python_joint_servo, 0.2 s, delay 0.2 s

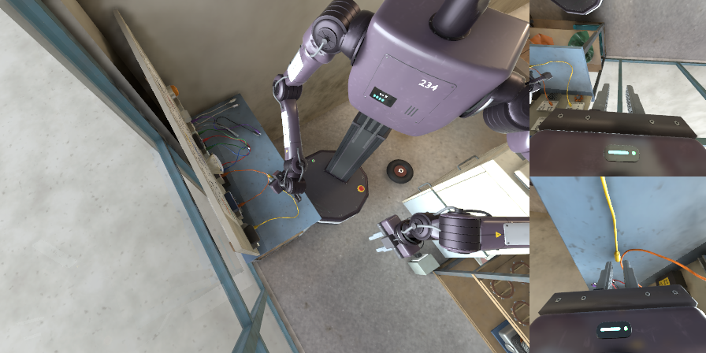R joints 5 25 -48 84 9 -99 137, 341 -245 46, -13 -56 -82, 98 -21 -1, 18. L joints 63 66 -77 127 -71 -24 115, 407 198 284, 26 -14 -96, 48 88 0, 30. Torso joints 934. Base. Camera 632 -44 1125, -24 -21 -95, -56 83 -4
right.servo_j([0.079, 0.429, -0.835, 1.461, 0.164, -1.721, 2.385])
right.gripper.move(0.018)
left.servo_j([1.096, 1.152, -1.345, 2.211, -1.231, -0.417, 2.004])
left.gripper.move(0.030)
torso.move(0.934)
base.move(0.000, 0.000, 0.000)

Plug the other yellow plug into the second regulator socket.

right.servo_j([0.096, 0.400, -0.862, 1.376, 0.173, -1.665, 2.401])
left.servo_j([1.096, 1.151, -1.345, 2.211, -1.231, -0.417, 2.004])
